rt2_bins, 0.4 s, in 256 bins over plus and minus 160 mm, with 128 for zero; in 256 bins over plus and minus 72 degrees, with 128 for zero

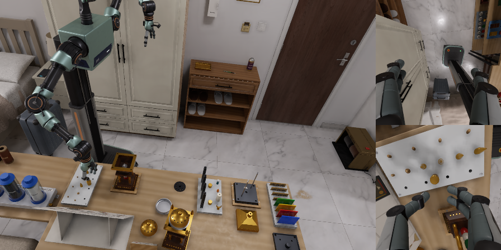R 272 -570 107, 0 1 -100, 3 100 1, 34, tips 0 -26 146, 12 25 147, -12 25 146. L 313 325 581, 0 0 -100, 0 -100 0, 126, tips 0 75 145, 12 -74 147, -12 -74 147. Base. Camera 937 -1327 1377, -12 73 -67, 97 24 9

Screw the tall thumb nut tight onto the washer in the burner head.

0 115 124 109 127 128 135 186 128 128 128 128 128 128 128 128 128 128 128 128 128 128 128 0 128 128 128 128 128 128 128 128 128 128 128 128
